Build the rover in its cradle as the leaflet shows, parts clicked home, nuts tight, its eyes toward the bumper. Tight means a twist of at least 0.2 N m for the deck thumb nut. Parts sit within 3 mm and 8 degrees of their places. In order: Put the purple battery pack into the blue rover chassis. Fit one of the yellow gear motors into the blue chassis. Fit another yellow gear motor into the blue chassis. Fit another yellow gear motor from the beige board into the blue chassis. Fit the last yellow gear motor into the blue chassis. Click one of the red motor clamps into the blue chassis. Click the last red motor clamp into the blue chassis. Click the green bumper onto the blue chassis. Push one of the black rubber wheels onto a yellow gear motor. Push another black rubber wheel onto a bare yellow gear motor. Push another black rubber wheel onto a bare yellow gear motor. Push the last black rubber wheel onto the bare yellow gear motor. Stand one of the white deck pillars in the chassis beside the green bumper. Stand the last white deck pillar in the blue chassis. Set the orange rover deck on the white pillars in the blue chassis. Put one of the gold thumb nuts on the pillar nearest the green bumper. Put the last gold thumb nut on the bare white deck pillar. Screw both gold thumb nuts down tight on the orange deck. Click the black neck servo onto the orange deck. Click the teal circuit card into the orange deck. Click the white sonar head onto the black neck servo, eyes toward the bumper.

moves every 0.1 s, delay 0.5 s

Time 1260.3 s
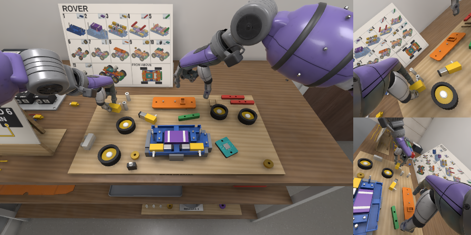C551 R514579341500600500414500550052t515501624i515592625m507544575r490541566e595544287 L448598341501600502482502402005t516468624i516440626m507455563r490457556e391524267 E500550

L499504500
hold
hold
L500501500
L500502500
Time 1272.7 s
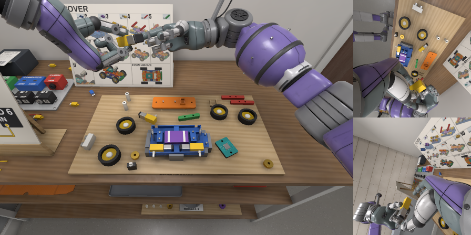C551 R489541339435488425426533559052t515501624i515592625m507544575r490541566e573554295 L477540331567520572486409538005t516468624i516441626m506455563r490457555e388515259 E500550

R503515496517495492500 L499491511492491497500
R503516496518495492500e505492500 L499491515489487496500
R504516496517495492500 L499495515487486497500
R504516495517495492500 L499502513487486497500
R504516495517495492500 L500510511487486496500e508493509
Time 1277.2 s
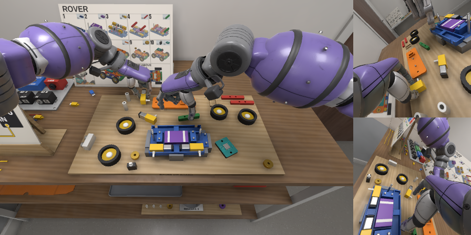C551 R503587326500600500410500544052t515501624i515592625m507544575r490541566e593548288 L472606363502600502400502491005t517468624i517441626m506455563r490457555e428538296 E500550

L502486487500480499500
L495490486500480499500e480471485
Re500501500 L489493486500480499500e483471485
L484496485500480499500e482477483
L481497485500480499500e483481483
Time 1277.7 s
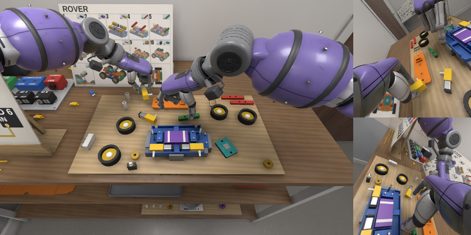C550 R503587326500600500410500544052t515501624i515592625m507544575r490541566e593548288 L475596360502600502404502470005t518468624i517441626m506455563r490457555e419530292 E500550

Re500496501 L480498485500480500500t502473489e486480483
L481498485500480500500e488481484
L481500486500480500500e486490484
L481502487500480500500e480507483
L480505490500480499500e477521483
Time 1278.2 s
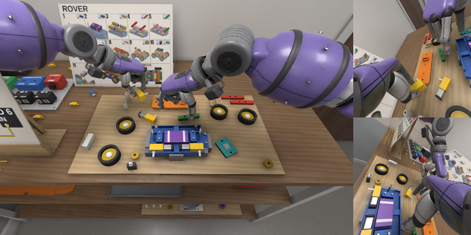C551 R503587326499600500410500543052t515501624i515592625m507544575r490541566e593548288 L470592352502600504421504438005t518468624i517441626m506455563r490457555e409516284 E500550

L479507492500479499500e479525484
L479510493500479500500e482528486
L480511494500480500500e486524489
L480511495501480500500
L480513495501480500500
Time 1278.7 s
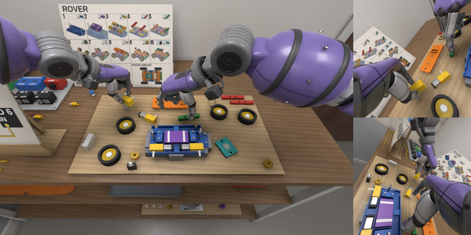C551 R503587326499600500410500544052t515501624i515592625m507544575r490541566e593547288 L459593345501600505451505413005t517468624i517441626m506455563r490457555e398514274 E500550

L480513494500480500500
L480514494500481499500
L485516496500485499500
L490516497500490500500
L496511499
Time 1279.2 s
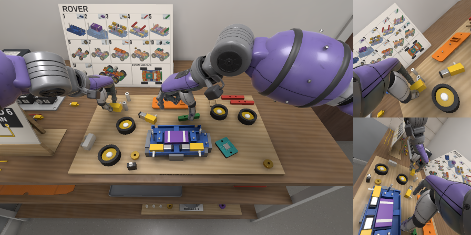C550 R503587326500600500410500544052t515501624i515592625m507544575r490541566e593547288 L449598342500600505482505402005t517468624i517441626m506455563r490457555e392523268 E500550

hold
L500501500
hold
hold
L500501500500502501500
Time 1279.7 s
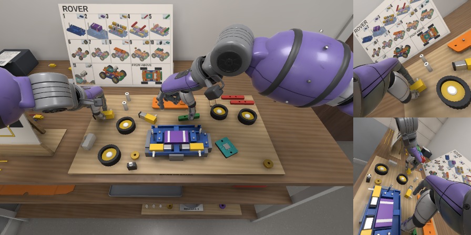C551 R503587326500600500410500544052t515501624i515592625m507544575r490541566e593547288 L441605339500600505509505401005t517468624i517441626m506455563r490457555e390529267 E500550

L500501500500505501500
L500502500499508501500
L500502500498509502500t501473489i504529486e500495500
L500502500499508502500
L500502500499506501500
hold
L500500500
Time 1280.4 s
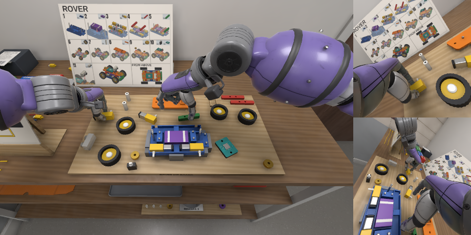C551 R503587326500600500410500544052t515501624i515592625m507544575r490541566e593547288 L441606339499600505504505400005t517468624i517441626m506455563r490457555e390529266 E500550

hold
hold
R500494503495502502500 Lt502486496i502515495
R500488505490503504500 Lt501500500i500501500
R500484507486504506500 Lt500501500i500499500
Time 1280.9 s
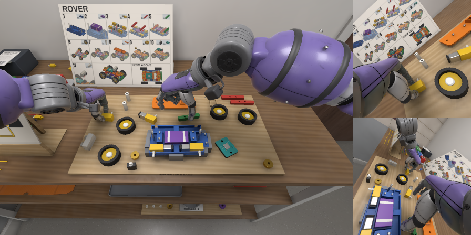C551 R503587326500600500410500544052t515501624i515592625m507544575r490541566e593547288 L441607339497600503494503400005t516468624i517441626m506455563r490457555e390528266 E500550

R500483507484505507500 Lt500501500i500499500
R500482508483505508500 L499499500t500501499i500498499
R500481508483505508500 Lt500502500i500498500
R500482507483505508500 L500498500t500507500i499492499m500501504r500502504
R500482506483505507500 L501497500t499506500i498493499m500500506r500503506
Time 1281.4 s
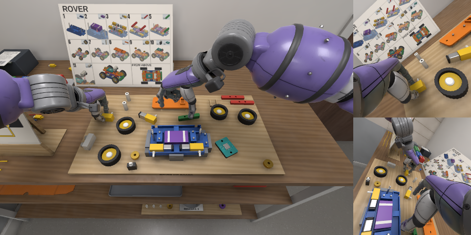C550 R503584327496599490411501546052t515501624i515592625m507544575r490541566e592546289 L441607339497600503494503400007t516470624i517439626m506455563r490457555e390528266 E500550

R501483506483505507500 L501494500499499499500t499502500i498496499m500500507r500503507
R501483506484505508500 L500491500m500500506r500501506
R500483505483505508500 L500489500499499499500m500501505r500500505
R500483505483505507500 L501490500499498499500t500500501i500500501
R501483505483504507500 L501491500498498499500t500501500m500500502
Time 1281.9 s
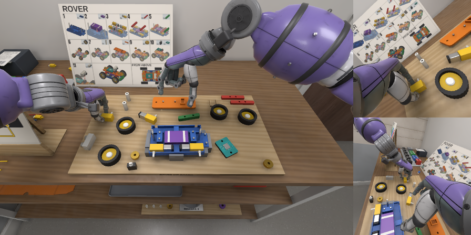C551 R502574330480590462416504553052t515501624i515592625m507544575r490541566e588546291 L441606339497600503494503400014t516474624i517434626m506456565r490458557e390528266 E500550

R501483505483505508500e495498503 L501492500498499499500t500501500
R500484505483505508500 L501495500
R500483505483505507500 Li500500499m500500501
R500484505484505507500
R501484505484505507500
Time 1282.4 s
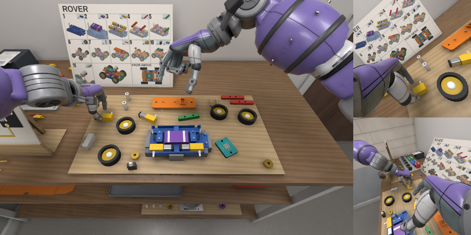C550 R502565332466574441419509558052t515501624i515592625m507544575r490541566e585546292 L441602339499600502496502400016t515475624i515431625m506457573r490460565e390526265 E500550

R501484504483505508500
R500483504483505508500
R499484504483505507500
R500484504483505507500
R500485503483505508500
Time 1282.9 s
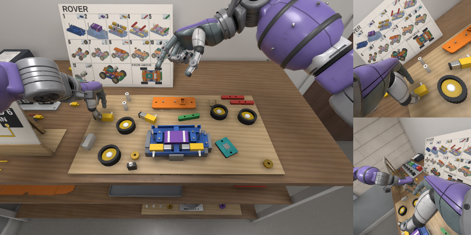C551 R501554334451545425423518561052t515501624i515592625m507544575r490541566e582547294 L442600339500600500497500400017t515476624i515431625m507457574r490460566e390525265 E500550

R500486503483505508500
R500488505483505508500e502505498
R499492506484504507500e501506498
R498498507486504506500e497512498
R498504507489503505500e493516498
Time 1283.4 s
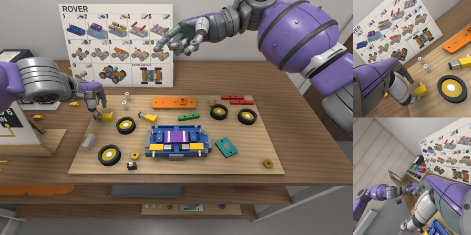C551 R501545336440513421426527561052t515501624i515592625m507544575r490541566e581550294 L442600339500600500497500400017t515476624i515431625m507457574r490460566e390525265 E500550

R499504505494502503500e494511498
hold
hold
hold
L499507500500502499500
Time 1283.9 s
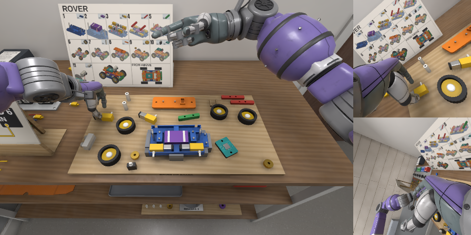C551 R500539339434484427427534559052t515501624i515592625m507544575r490541566e580554292 L442600339500600500497500400017t515476624i515431625m507457574r490460566e390525265 E500550

L498513500500505499500t500498500i500502500
L498517500500504500500t500495500i500504500e501503502
L499516500
L501510500500501500500t500496500i500504500
Lt500496500i500504500
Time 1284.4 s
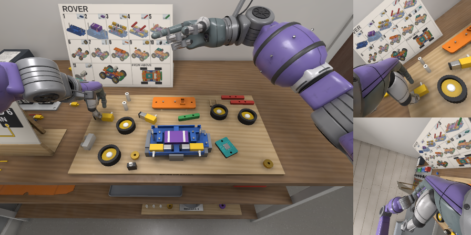C550 R500540340434481428427535558052t515501624i515592625m507544575r490541566e579556292 L442600339500600500497500400017t515476624i515431625m507457574r490460566e390526265 E500550

Li500504500
Lt500496500i500504500
Lt500499500i499500500
Lt501491497i501509497m500500499r500500499
R497501501 L500498500t502481493i503519493m500500497r500500497
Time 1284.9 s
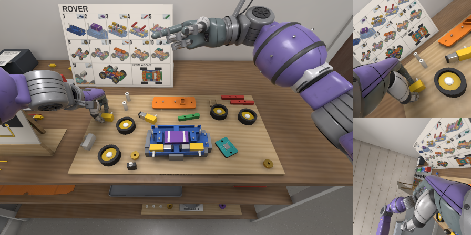C551 R500540340434481428427535558052t515501624i515592625m507544575r490541566e579556292 L441607339500600500491500400010t515471624i515435625m507457574r490460566e390527266 E500550

R485502503 L501490500501503502500t503473489i505527488
R473503504 L503481499501507503500t503475490i505526489m500500497r500500497
R469505500 L506479498501512506500t503475490m500500497r500500497
R475506497 L508482497501515507500m500500497
R486505497 L510484497501517508500m500500497r500500497e500495500
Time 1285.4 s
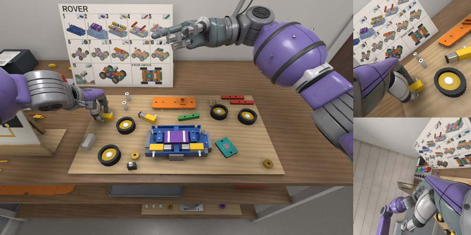C551 R500540340433481428427535558052t515501624i515592625m507544575r490541566e579556292 L441607339500600500492500400005t515468624i515438625m507457574r490460565e390527266 E500550

R495502499 L510485497501518509500m500500497r500499497
L509485496501518509500
L509485496501518509500m500500497r500499498
L509485496502518509500
L508485497502517508500m500500497r500499498
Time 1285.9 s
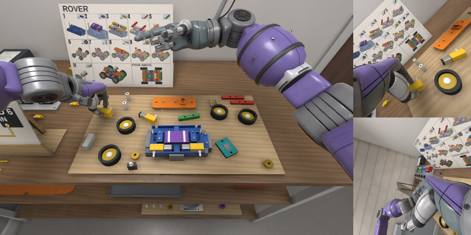C551 R488542340434481428426535558052t515501624i515592625m507544575r490541566e571557294 L444598338491600503474500404004t515467624i515439625m507456569r490460561e390523265 E500550

L507485497503517508500
L507485496505517509500
L506485496506517509500m500499499r500499499
L506484496507517508500e496500494
L506485496506516508500
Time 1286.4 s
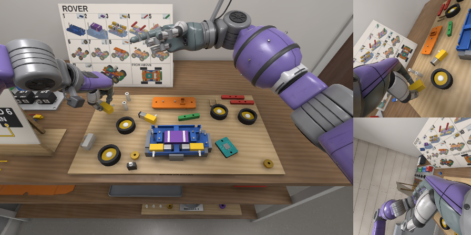C551 R487542340434481428427535558052t515501624i515592625m507544575r490541566e571557294 L448590337477597511444496417004t515467624i515439625m507456565r490458557e391519265 E500550

L506485496506516508500
R500501500499500500500 L506485497507517508500
L505485496507517508500
L505485496507517508500
L505485497507516508500
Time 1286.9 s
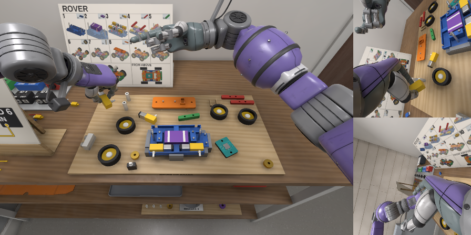C551 R487543340433481428427535558052t515501624i515592625m507544575r490541566e571557294 L451583335469591529422493437005t515467624i515439625m507455563r490457555e389518263 E500550

L505485497507516508500e497501494
L505485496507516508500e497502494
L504485496507517509500
L504484497507517509500
L505486497506517508500
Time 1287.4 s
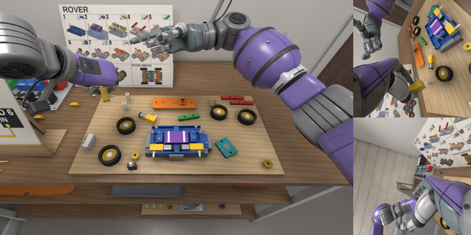C550 R487543340434480428427536558052t515501624i515592625m507544575r490541566e571557294 L453575334467582547409487460005t515467624i515439625m507455563r490457555e388516261 E500550

L504486497506515507500e497503495
L502491498504509505500e497506497
Le499502499
L500500501500501500500
hold
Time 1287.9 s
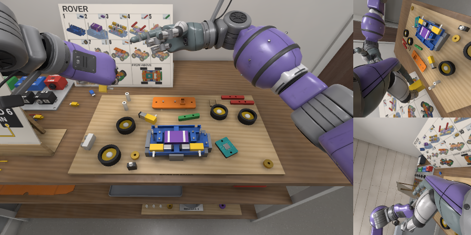C550 R487542340433480428427536558052t515501624i515592625m507544575r490541566e571557294 L456566333474568568404475488005t515467624i515439625m507455563r490457555e387515257 E500550

L500500500
L500499499501501501500
L502494498503506503500
L504488498505512506500
L504486497507516508500
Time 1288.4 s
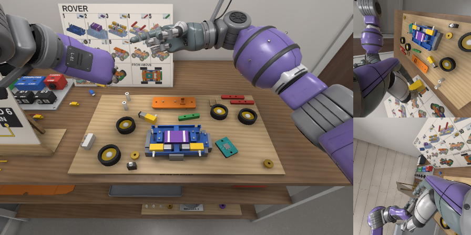C551 R487542340434480428427536558052t515501624i515592625m507544575r490541566e571557294 L457562333479564574405470498005t515467624i515439625m507455563r490457555e386516256 E500550

L503486497507517509500
L504485497507517509500
L504484498507517508500e498502497
L504485498507517508500e499502498
L503486498507516508500e499501498
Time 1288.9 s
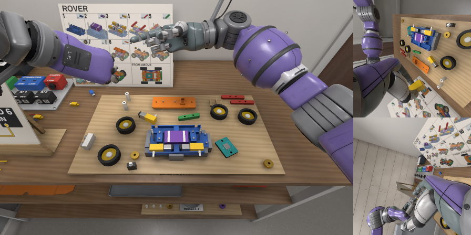C551 R487542340434480428427536558052t515501624i515592625m507544575r490541566e571557294 L459558332484558580407464508005t515467624i515439625m507455563r490457555e385515254 E500550

L503485498507516509500t502475490
L503485498506517508500
L504485498507517508500
L504484498507517508500
L503485499507516509500
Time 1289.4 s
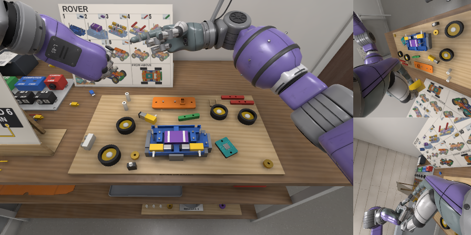C550 R487542340434480428427536558052t515501624i515592625m507544575r490541566e571557294 L461551331502546589420448529005t515467624i515439625m507455563r490457555e385516253 E500550

L504485499507516509500
L504486499507517508500
L504487498507517508500
L505491498508517507500
L507496498509516507500
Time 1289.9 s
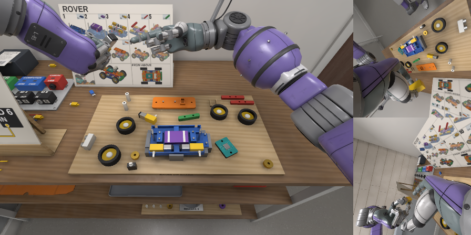C551 R487543340434480428427536558052t515501624i515592625m507544575r490541566e571557294 L464542330523537590440433543004t515467624i515439625m507455563r490457555e385515253 E500550

L509502498510516506500
L510505497510516505500
L510508496510516505500
L511509498510515504500
L514509505507510503500
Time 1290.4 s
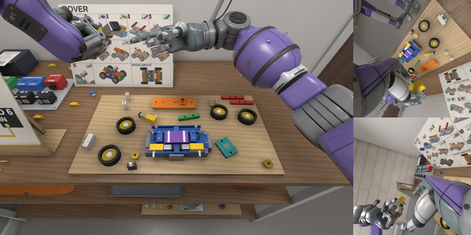C550 R487543340434480428427536558052t515501624i515592625m507544575r490541566e571557294 L467536329545530584464420547004t515467624i515439625m507455563r490457555e385514254 E500550

L515507511503505501500
L510504509501502500500
hold
L500500500
hold
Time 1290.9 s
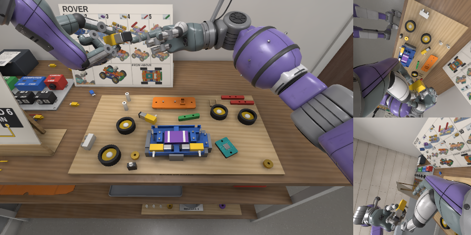C550 R487543340434480428427536558052t515501624i515592625m507544575r490541566e571557294 L473539328565520574484409539004t515467624i515439625m507455563r490457555e386516256 E500550

R501499499501500500500
R504496497506499498500
R507493495511497495500
R509494493515496493500
R508499493516495493500
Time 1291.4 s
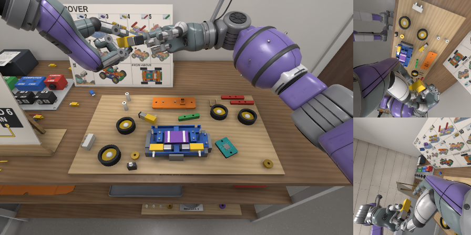C550 R487543340433480428427536558052t515501624i515592625m507544575r490541566e571557294 L477540331567519572486409538004t515467624i515439625m507455563r490457555e387516259 E500550

R507506495517495493500e505486503
R505511496518495492500 L500499501499499500500
R504514496517495492500 L499495506496496499500
R503515496517495492500 L499491511492492498500
R504516496517495492500 L499492515489488497500
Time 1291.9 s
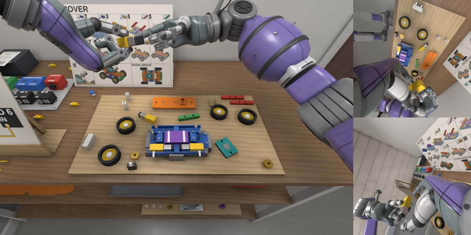C550 R490541337436497423427531560052t515501624i515592625m507544575r490541566e574553295 L477540331567519572486409538004t515467624i515439625m507455563r490457555e387516259 E500550

R504516496518495492500 L499495515488486497500
R504516495517495492500 L499503513487486497500
R503515495517495492500 L499510511487486496500
R503516495517495492500 L499516509487485496500e507496508
R503516496517495492500 L500519508488486496500
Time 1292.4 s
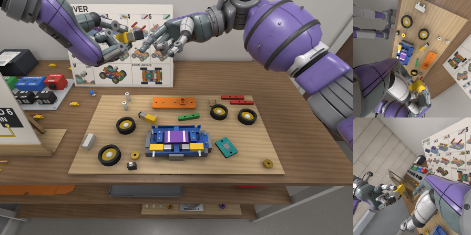C550 R493549335445529422425522562052t515501624i515592625m507544575r490541566e576548296 L476538334561524575481412544004t515467624i515439625m507455563r490457555e390514262 E500550

R504516495517495492500 L501521507487486496500
R503515495517495493500e510495497 L500522507487486496500
R503517494517495493500 L500521508487486497500
R503517494518495492500 L500521508487486497500
R503517494517495492500 L500521508487486496500
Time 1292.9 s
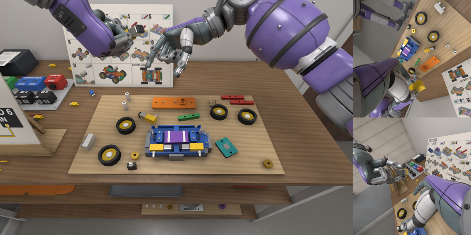C551 R496558333458560432422514560052t515501624i515592625m507544575r490541566e579547295 L475543340543539582462426555004t515467624i515439625m507455563r490457555e394511267 E500550

R503516494517495492500 L500521508487486496500
R504518494517495492500 L500522508487486496500e509501510
R504517494517495493500 L500521508488486496500
R504517492517495493500 L500521508488486497500
R504517492517495492500 L499522508487486497500
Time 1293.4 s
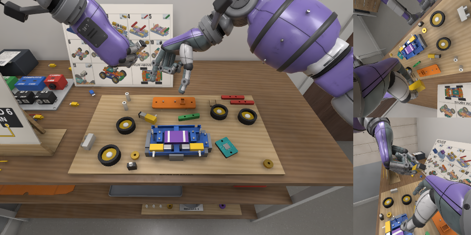C551 R498568331473583451418506556052t515501624i515592625m507544575r490541566e584546293 L475554344526556579443443559004t515467624i516439625m507455563r490457555e398513273 E500550

R505517492517495492500 L499521509487486496500
R505517493516495493500 L499521509487486496500
R504518494512496494500 L500521509488486496500
R503518496508497496500 L500522509487486496500e511506510
R501512498504499498500 L499521509488486496500
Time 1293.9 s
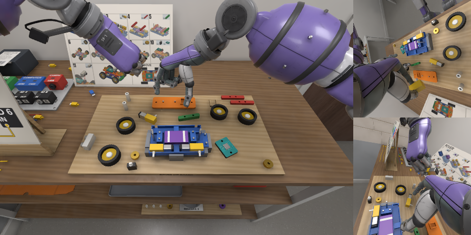C550 R500577328489597478413501550052t515501624i515592625m507544575r490541566e589546290 L474567348511572568425461553004t515467624i516439625m507455563r490457555e403515279 E500550

R500505499 L499522510487486496500
L499522510487486497500
L499521510488486497500
R500500500 L499521510488486496500
L498521511488486496500
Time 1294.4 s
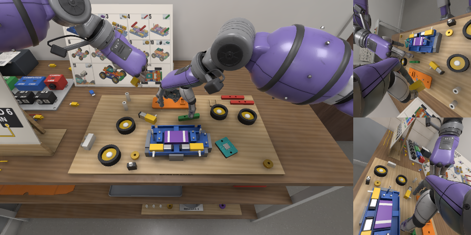C550 R503586326500600499410500544052t515501624i515592625m507544575r490541566e592548288 L473577352502585553412476541004t515467624i516439625m507455563r490457555e407519283 E500550

L498521512487486496500
L498521513487486496500
L499521513488486496500t504474490
L498521512488486497500e522515510
L498521509491489498500e520514509
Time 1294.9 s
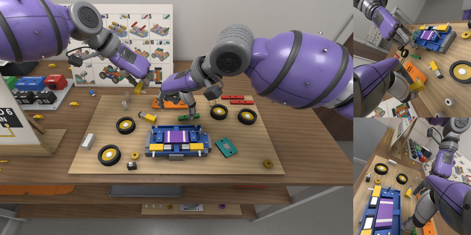C550 R503587326500600500410500544052t515501624i515592625m507544575r490541566e592549288 L473590356497596529402492519005t515467624i516439625m507455563r490457555e415527290 E500550

L499520506494493499500e516514506
L499513503
L500506501
hold
L500500500
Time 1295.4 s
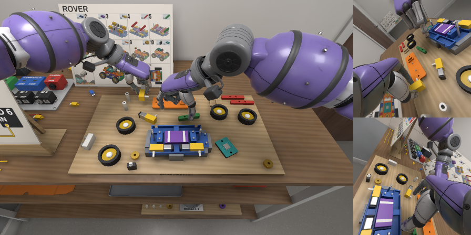C551 R503587326500600500410500544052t515501624i515592625m507544575r490541566e592549288 L472600361499600508400500497004t515466624i516439625m507455563r490457555e423534294 E500550

L500498500500499500500
L502489499500497500500
L504479496500493500500
L506476493500487500500
L508479490500482499500e476472489
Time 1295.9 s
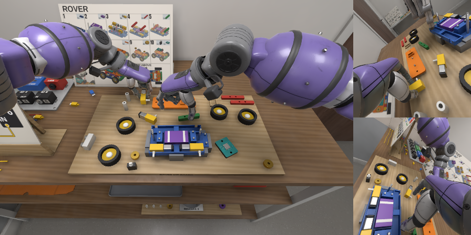C550 R503587326500600500410500544052t515501624i515592625m507544575r490541566e592549288 L472606363500600502400500491004t515466624i516439625m507455563r490457555e428538296 E500550

L507483488500480499500
L502486487500480499500
L495490486500481499500
L489493486500480500500
L485496486499480500500e484479485
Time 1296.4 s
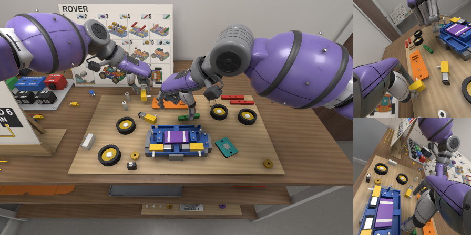C550 R503587326500600500410500544052t515501624i515592625m507544575r490541566e592549288 L473598361500600502403500477004t515466624i516439625m507455563r490457555e419529292 E500550

L483496485499480500500e482484483
L481498484500480500500e482486482
L480498485500480500500e484488483
L481500486499480499500e484495484
L481501488500479500500e481504483
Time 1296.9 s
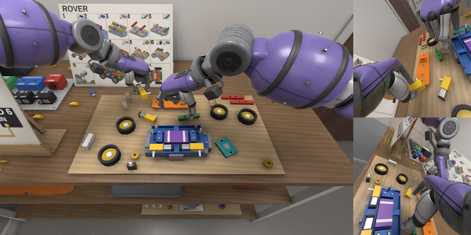C551 R503587326500600500410500544052t515501624i515592625m507544575r490541566e592549288 L472592354499600503417501444004t515466624i516439625m507455563r490457555e410516285 E500550

L481505490500480500500e481515485
Re501497500 L480508491500479500500e480523485
L479510493500479500500e483524487
L479511495500480500500
L480513495500481500500
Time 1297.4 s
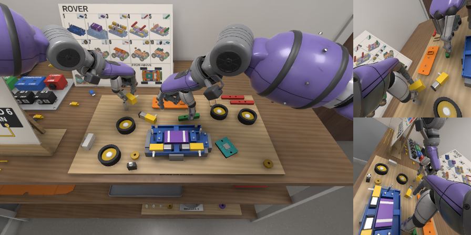C550 R503587326500600500410500544052t515501624i515592625m507544575r490541566e592549288 L462592346500600502441501419004t515466624i516439625m507455563r490457555e401512276 E500550

L481512495500480500500
L480513494500480500500
L481514494500481500500
L485515496500485501500
L490516498500490501500
